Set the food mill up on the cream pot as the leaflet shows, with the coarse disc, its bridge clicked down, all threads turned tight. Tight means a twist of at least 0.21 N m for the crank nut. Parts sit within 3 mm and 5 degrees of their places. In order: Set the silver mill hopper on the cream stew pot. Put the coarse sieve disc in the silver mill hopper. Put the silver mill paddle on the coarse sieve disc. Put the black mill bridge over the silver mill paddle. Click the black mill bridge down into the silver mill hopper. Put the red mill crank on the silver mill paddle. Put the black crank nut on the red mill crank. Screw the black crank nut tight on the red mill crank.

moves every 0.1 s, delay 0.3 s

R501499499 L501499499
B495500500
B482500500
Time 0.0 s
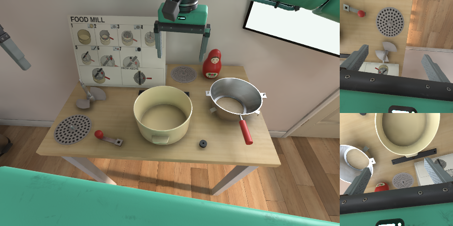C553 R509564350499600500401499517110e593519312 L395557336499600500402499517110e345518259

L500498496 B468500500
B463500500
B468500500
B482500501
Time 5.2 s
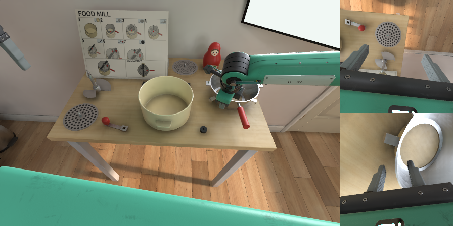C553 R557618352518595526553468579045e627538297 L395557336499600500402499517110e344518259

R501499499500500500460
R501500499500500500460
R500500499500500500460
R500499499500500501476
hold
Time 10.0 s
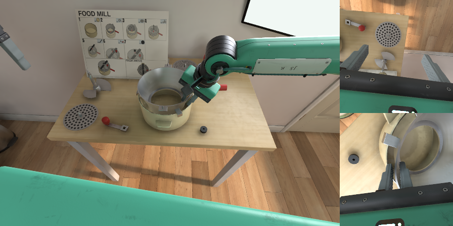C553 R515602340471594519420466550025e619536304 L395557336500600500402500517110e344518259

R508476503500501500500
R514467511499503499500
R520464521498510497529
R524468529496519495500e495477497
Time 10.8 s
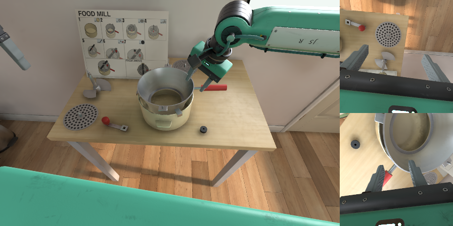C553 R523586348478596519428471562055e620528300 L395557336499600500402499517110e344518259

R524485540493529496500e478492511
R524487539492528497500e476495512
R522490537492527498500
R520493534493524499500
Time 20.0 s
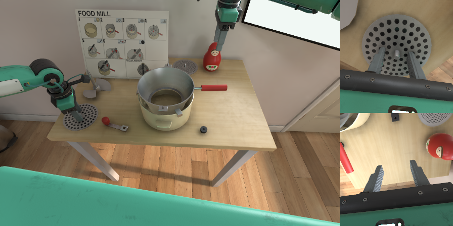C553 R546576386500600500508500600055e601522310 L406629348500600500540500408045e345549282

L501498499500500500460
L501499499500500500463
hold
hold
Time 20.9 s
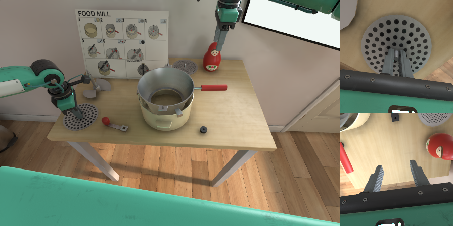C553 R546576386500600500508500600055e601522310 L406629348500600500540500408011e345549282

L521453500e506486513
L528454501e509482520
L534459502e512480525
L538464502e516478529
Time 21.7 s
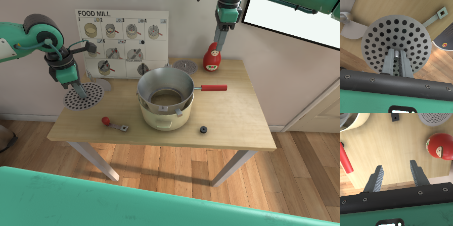C553 R546576386500600500508500600055e601522310 L424597349500600500540500409011e349539291

L549480503
L549482502500500499500
L551484502e538480532
L551486503e540479530
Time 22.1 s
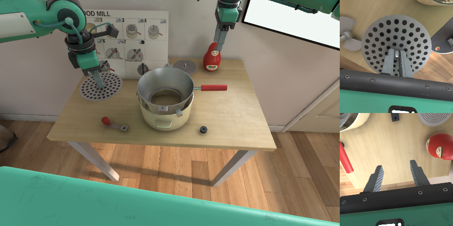C553 R546576386500600500508500600055e600522310 L444586350500600500540500409011e360529305

L552489503e543482529
L552493503e544487528
L552500503e545492527
L550508502e546497526
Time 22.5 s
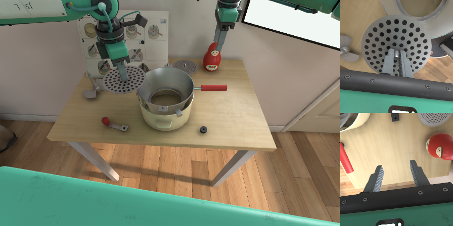C553 R546576386500600500508500600055e600522310 L465580351500600500540500409011e376520318

L545520502e542504524
L537530502e536511521
L526537501e526516517
L515538500e517518513
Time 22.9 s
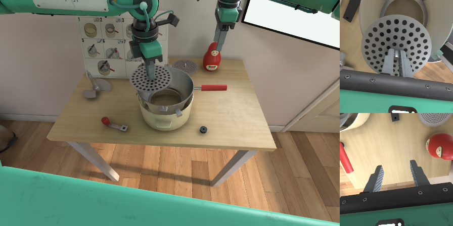C553 R546576386500600500508500600055e600522310 L489584352500600500540500409011e399516331

L505530500
L501519499
L500509499
hold
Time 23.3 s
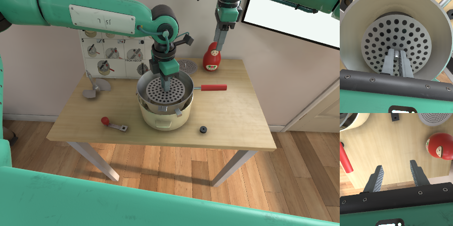C553 R546575386500600500508500600055e600522309 L497597353500600500540500409011e407521335

L500499499
hold
hold
hold
L499499499
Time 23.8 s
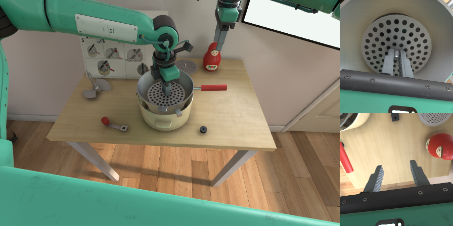C553 R546575386500600500508500600055e600522309 L497601353501600500540500408011e408523336

hold
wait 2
L499506500
L498513501
L498516501
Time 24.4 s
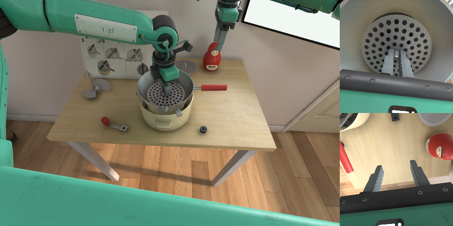C553 R546575386500600500508500600055e600522309 L497601353501600500540500408011e408523336

L499516500
L500513499
L501508499
L500503499
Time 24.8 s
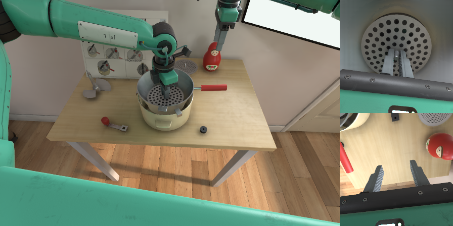C553 R546575386500600500508500600055e600522309 L496607354501600500540500408011e408526337

hold
hold
L500500499
L500500499500500500519
hold
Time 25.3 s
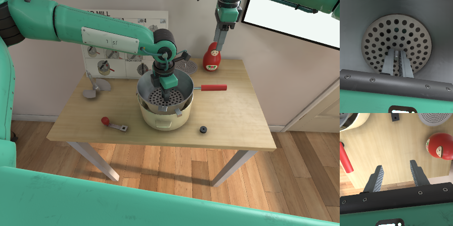C553 R546575386500600500508500600055e600522310 L496610354500600500540500408011e408528338

hold
hold
L500498499
L500489499
L498478499
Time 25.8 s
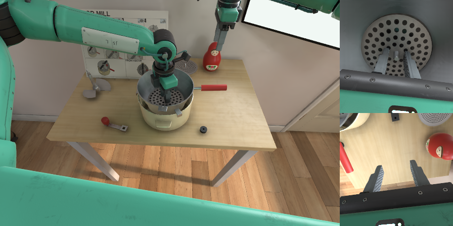C553 R546575386500600500508500600055e600522309 L496610354500600500540500408030e408528338

L494464501e494483493
L488455504500500501515e488478489
L478454507
L469460510
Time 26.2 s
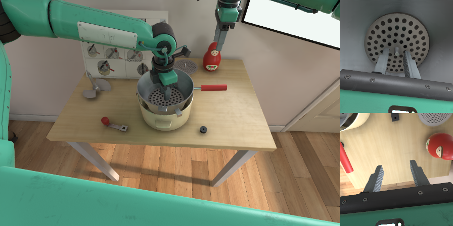C553 R546575386500600500508500600055e600522309 L495605354500600500540500408030e407526337

L461469514
L455478516
L452487517500500500500e467504482
L450494518e469506482
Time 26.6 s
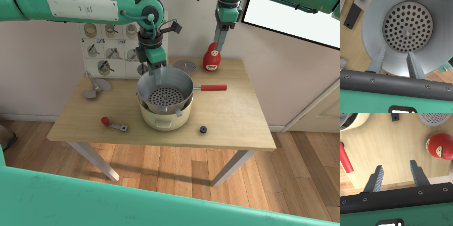C553 R546575386499600500508500600055e600522310 L485587358500600501540501408045e399519331

L451500518e472509484
L451503518e473513485
L451506517e476512485
L451508517
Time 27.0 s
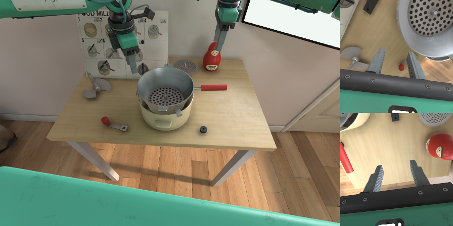C553 R546575386500600500508500600055e600522310 L465582366500600500540500408045e384520323

L451509517
L451510518
L452510517
L453511517e488509490
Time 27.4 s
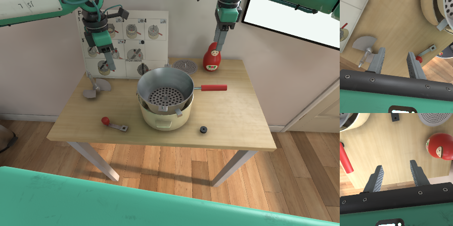C553 R546576386500600500508500600055e600522310 L443585374500600500540500408045e373525316

L457512516
L463512514
L473513509
L485510504
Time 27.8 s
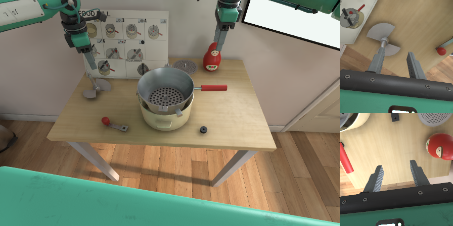C553 R546576386500600500508500600055e601522310 L421591384500600500540500408045e364531310

L494505501
hold
hold
hold
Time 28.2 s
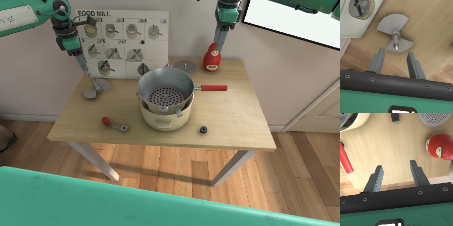C553 R546576386500600500508500600055e601522309 L413596387500600500540500408045e362534309

hold
hold
L502498499
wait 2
L501499498
hold
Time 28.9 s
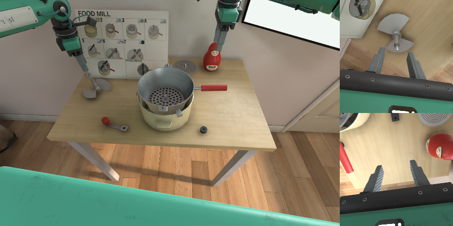C553 R546576386500600500508500600055e601522310 L413596387500600500540500408045e362534309

L501500499
L500507499
L500515499
L499524498
L500527499
L500528499e503507505
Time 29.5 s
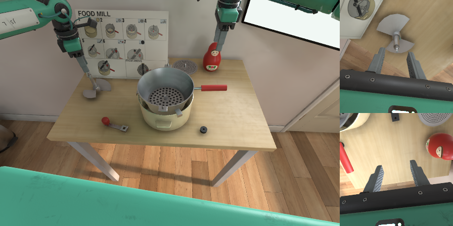C553 R546576386500600500508500600055e601522310 L413598387500600500540500408045e362535309

L501524499e504505506
L501518498
L501511499
L501505499
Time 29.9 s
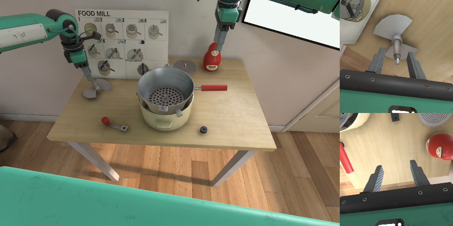C553 R546576386500600500508500600055e601522310 L412610387500600500540500408045e362538310

hold
hold
L500498499500500500460
L500499499500500500460
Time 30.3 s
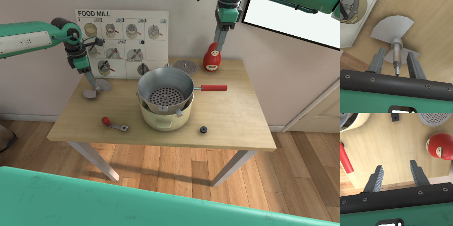C553 R546576386500600500508500600055e601522309 L413615387500600500540500408045e363540310

L500499499500500500465
hold
hold
hold
hold
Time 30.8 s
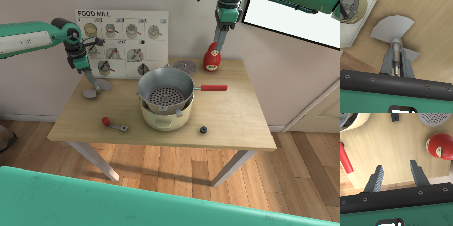C553 R546576386500600500508500600055e601522310 L412615387500600500540500408015e363540311

hold
L502489498
L503477498
L508463497
L513455494
L520452492e506482502
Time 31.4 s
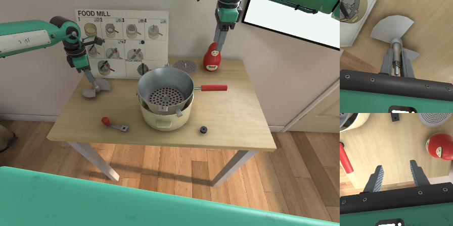C553 R546576386500600500508500600055e601522309 L413612386500600500540500408015e363539310

L525455490500499500500e508481504
L531458487e511482507
L536462485e513483509
L539467484e515484511
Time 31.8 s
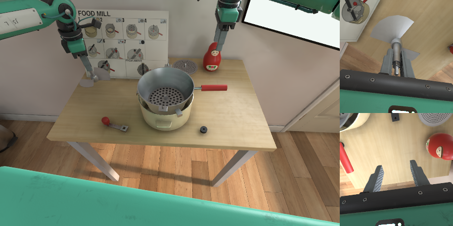C553 R546575386500600500508500600055e601522309 L419594384500600500540500409015e363534309

L542470484e517484512
L544474483500499500500e519484513
L544476483e521484514
L545478482e523484515
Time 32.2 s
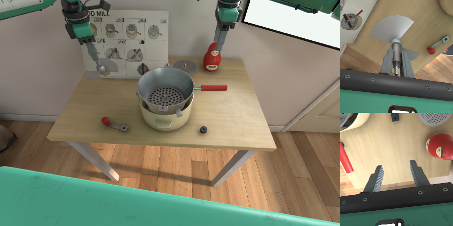C553 R546576386500600500508500600055e601522310 L434580378500600500541500409015e367526311

L546481481e525484515
L547483481e528484515
L548485481500499500500e530485516
L549489481e532486516
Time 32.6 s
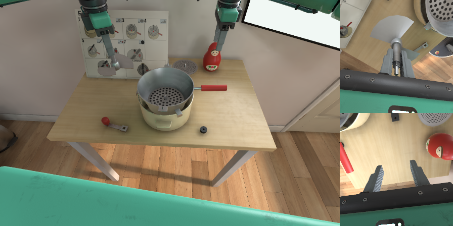C553 R546576386500600500508500600055e600522310 L452571371500600500542500409015e375519316

L549493481e533488516
L548500481e534491516
L546508482e534495516
L542520483e532501517
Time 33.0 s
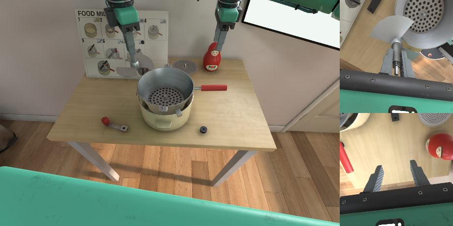C553 R546576386500600500508500600055e600522310 L473565363500600500543501410015e387512322

L534530486500499500500e528507517
L522536490e520511514
L513537494
L505529497
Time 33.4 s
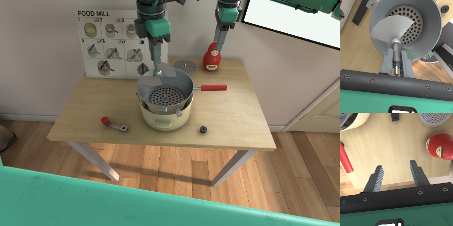C553 R546576386500600500508500600055e600522310 L491571355499600500543501410015e401510328

L502519498
L500508498
L500502498
hold
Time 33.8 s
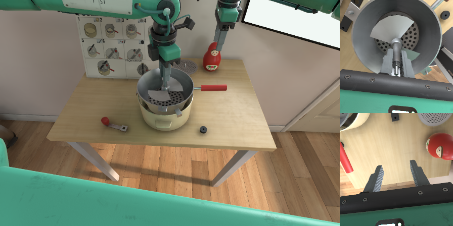C553 R546576386500600500508500600055e600522309 L496585353499600500544501410015e407514333

hold
hold
hold
L499499499
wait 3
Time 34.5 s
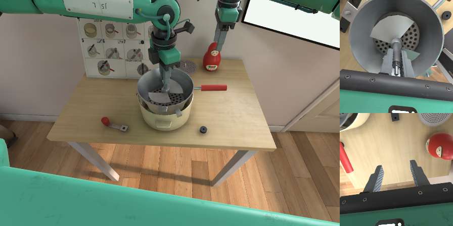C553 R546576386500600500508500600055e600522309 L496587353500600500544501410015e407515333

L499505499
L498512500500501500500
L498516500
L499515499
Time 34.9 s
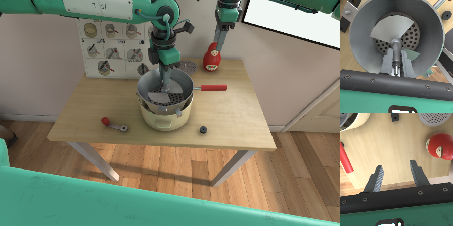C553 R546576386500600500508500600055e600522309 L496587353500600501544501410015e407515333

L500512498
L500507499
L500503499
hold
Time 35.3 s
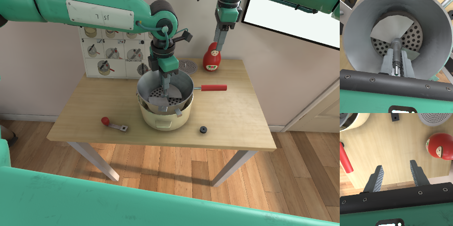C553 R546576386500600500508500600055e600522309 L495594354500600500543500410015e407519334

hold
R495509500500501503500 L500501499500500500519
R489520500500500507500 L500499499
R483533501501500512500 L500491499
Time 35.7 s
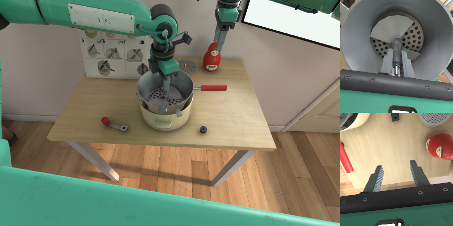C553 R546576386500600500508500600055e600522310 L495595354500600501543501410015e407520335

R478541502501500516500 L499479499500501500500
R475547501501500518500 L497466498500504500500e496485493
R474546502501500518500 L493457497500508500517e493482490
R475544501502500517500 L485454495500512500500e486485487
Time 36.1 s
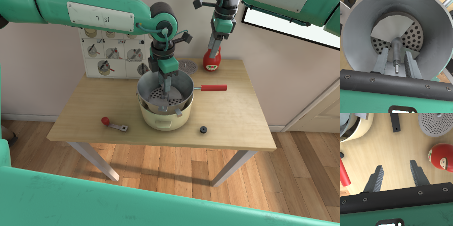C553 R541586387487599501508500600055e602528310 L495593354500600500543500410034e407519335

R477540501502500515500e502537502 L477456494500515500500e479490486
R483529500501500511500e499527502 L468465493500515500500e471495484
R489517500500500507500 L461475492500515500500
R494508499500500504500 L455488490500515500500
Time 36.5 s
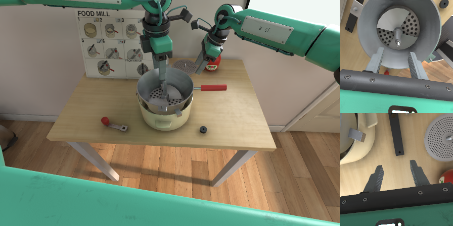C553 R530605388463593503508500600055e605544312 L491576353500600501530501405051e402512330

L452497489500515500500
L451505489499515501500
R501499499 L451509490499515501500e461519475
L452511490500515500500e462520472
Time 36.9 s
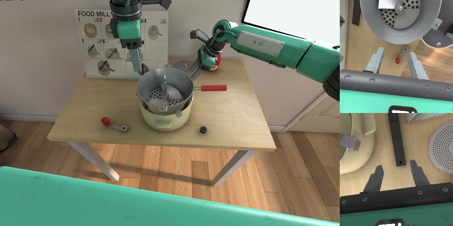C553 R526612388454589504508500600055e606552312 L474568350501600501508501400051e387513322

L453511489500515500500e464522471
L457510489500514501500e469521473
L462509491500512501500e475520476
L473506494500508501500e483513482
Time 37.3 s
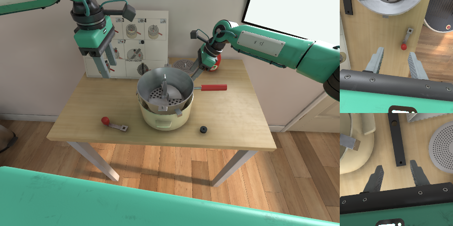C553 R526612388454589504508500600055e606553312 L453571346501600500485501401051e369521311

L484504496500505500500
L493501497
hold
hold
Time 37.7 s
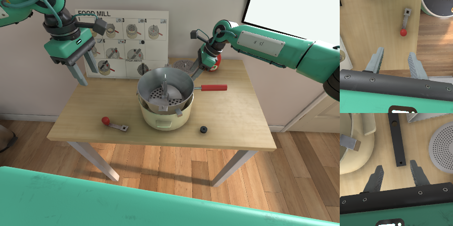C553 R526612389454589504508500600055e607553312 L438575344500600500470501405051e358529301

hold
hold
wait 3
R496507501 L502499499
R492515503
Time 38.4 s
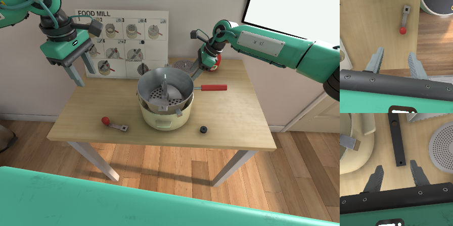C553 R526612388454589504508500600055e606553312 L437575343501600500469500405051e356530299

R488523504 L501499499
R487525505501499500500
R487526503
R488523501
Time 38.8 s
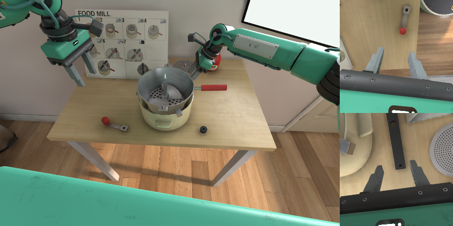C553 R523618390454589503508500600055e603556314 L437575343501600500469500405051e356530299

R491517499
R495511499
R498505499
R499501499
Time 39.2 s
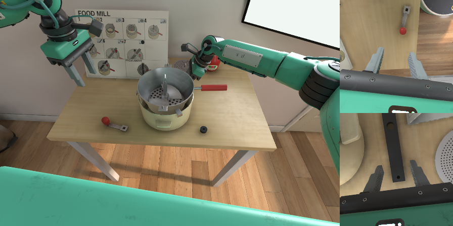C553 R518627391454589503507500600055e598561315 L437575343501600500469500405051e356530299

hold
R501499499500500500460
R501499499500500500460
R501499499500500500460
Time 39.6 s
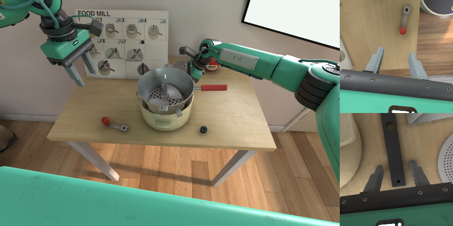C553 R517630391455589504507500600055e597563316 L437575343501600500469500405051e356530299

R500499499500500500473
hold
hold
hold
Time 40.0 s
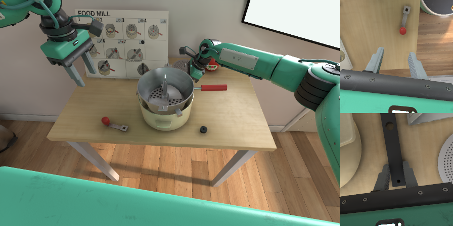C553 R517630391455589503507500600027e596563316 L437575343501600500469500405051e356530299

R501488498501501500500
R501476498501503500500
R501461498500510500500
R500451497500516500500e510466497 Le501500502
R499445496500521500500e511458495
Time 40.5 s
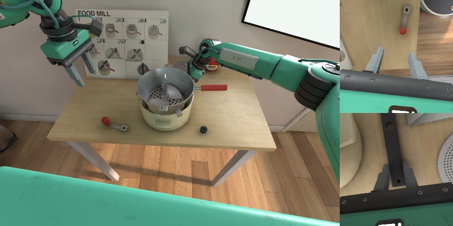C553 R517628391455589504508500600027e597562316 L437575343501600500469500405051e356530299

R498445493500523501500
R497446490500524501500
R497446487500525501500
R495450481500525500500
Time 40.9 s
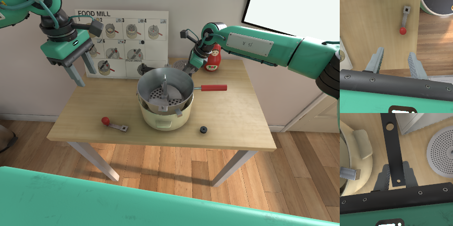C553 R517609391457589514529499596027e602547314 L437575343501600500469500405051e356530299

R493452475500525500500
R490457468500525500500
R488464462500525500500
R486474457500524501500
